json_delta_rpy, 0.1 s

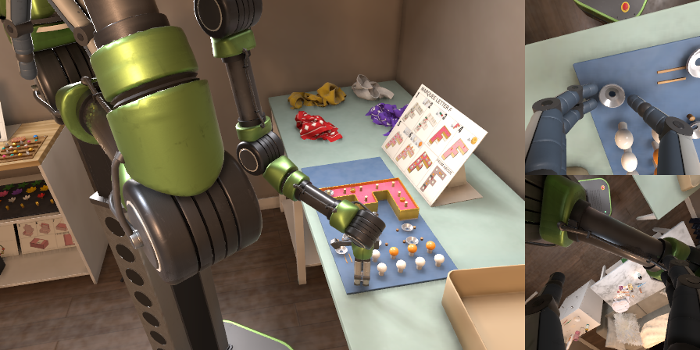R 234 -344 1599, 0 0 -100, 100 0 0, 126, tips 0 -75 146, 12 74 147, -12 74 147. L 430 183 829, 1 -2 -100, -29 96 -3, 39, tips 0 29 145, 12 -28 147, -12 -28 147. Base. Camera 625 -626 1736, -42 71 -56, 89 45 -9

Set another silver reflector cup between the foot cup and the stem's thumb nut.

{}
